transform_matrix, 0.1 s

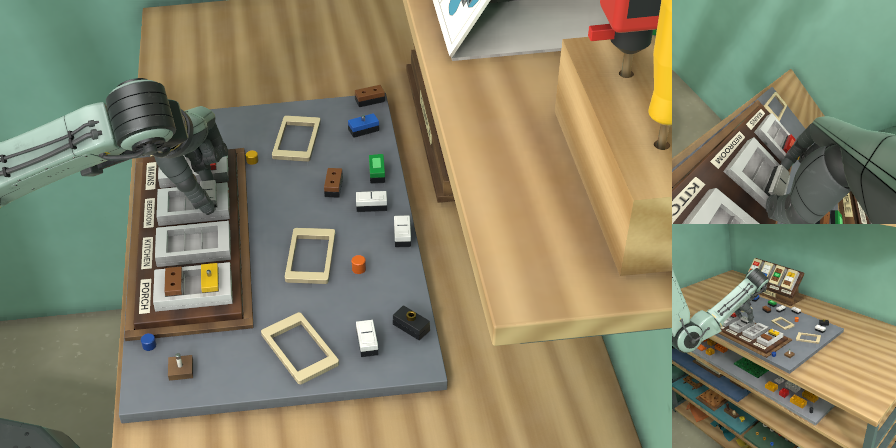R 539 14 72, 28 -5 -96, 18 98 0, 26, tips 19 26 148, 20 87 150, 8 54 76, -14 51 67. Camera 460 -1171 1071, 16 72 -68, 96 -26 -5
matrix: -0.943 0.183 0.277 0.539 0.177 0.983 -0.048 0.014 -0.281 0.004 -0.960 0.072; gripper: 0.026; thumb: 0.019 0.026 0.148; index: 0.020 0.087 0.150; middle: 0.008 0.054 0.076; ring: -0.014 0.051 0.067

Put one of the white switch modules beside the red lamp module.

gripper: 0.027; thumb: 0.019 0.025 0.148; middle: 0.008 0.053 0.076
